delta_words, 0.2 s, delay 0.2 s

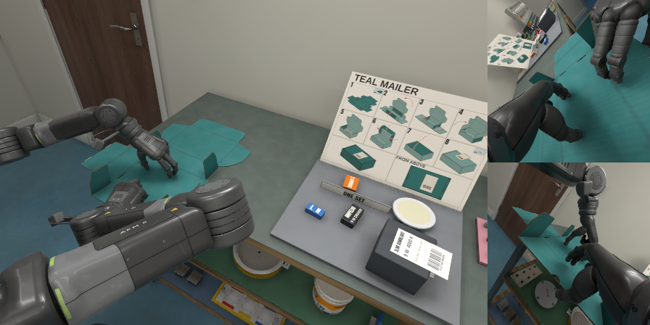R -297 627 550, 4 89 45, 8 -45 89, 62, tips 16 7 125, 24 84 125, 6 84 126, -10 40 66, -21 39 60. L -254 624 691, 6 99 14, -94 1 34, 75, tips 14 -2 125, 23 -90 125, 6 -94 125, -10 -40 66, -21 -39 60. Base. Camera 1441, 2 65 76, 100 -3 0

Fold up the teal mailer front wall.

R right 5 up 36 away 10 tipaway 0 close 13t499503500i500500500m500500500r500500500l501500499 L left 4 down 17 away 1 tipleft 1 open 12t502507499i502492499m500500500r500500500l500500500 B500500500
